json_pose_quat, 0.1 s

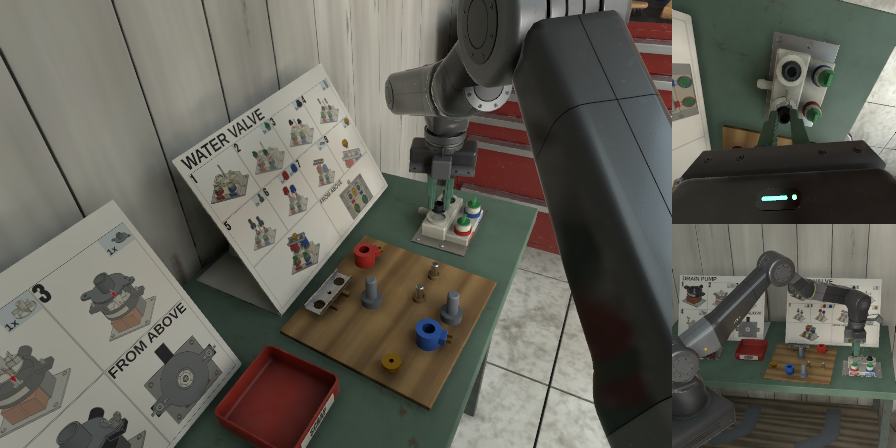R 710 -244 74, 0 0 -100, -65 -76 0, 16. Camera 137 208 596, 73 -30 -62, -44 -90 -7
{"arm": {"position": [0.710, -0.244, 0.074], "rotation": [0.001, -0.938, 0.345, 0.001], "gripper": 0.016}}

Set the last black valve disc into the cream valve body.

{"arm": {"position": [0.710, -0.244, 0.072], "rotation": [0.000, -0.938, 0.346, -0.001], "gripper": 0.000}}
